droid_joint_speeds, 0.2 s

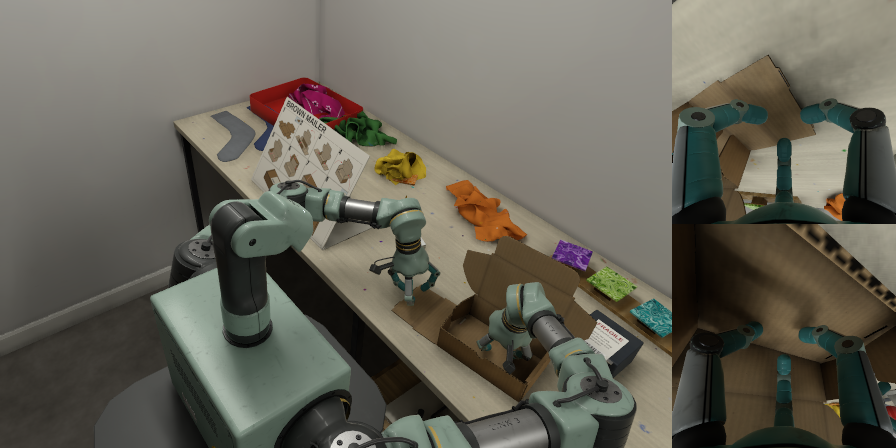R joints 90 26 -104 85 -116 67 125, 624 -81 27, 26 22 -94, -19 97 17, 43, tips 0 -36 147, 22 15 147, -23 13 146. L joints 73 35 -75 93 -134 99 124, 567 150 28, 10 -18 -98, -16 97 -20, 41, tips 0 28 133, 25 -14 132, -25 -14 132. Torso joints 331. Base. Camera -149 -433 984, 48 61 -63, 80 -60 3

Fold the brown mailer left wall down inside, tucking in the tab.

[-0.12, 0.00, 0.00, -0.09, -0.02, -0.09, -0.05, 0.74, 0.000, 0.024, -0.002, 0.007, -0.007, -0.002, 0.000, 0.000, 0.000, 0.00, 0.00, 0.00, -0.01, 0.00, 0.00, 0.00, 0.71, 0.000, 0.000, 0.000, 0.000, 0.000, 0.000, 0.000, 0.000, 0.000, 0.000, 0.000, 0.000, 0.00]
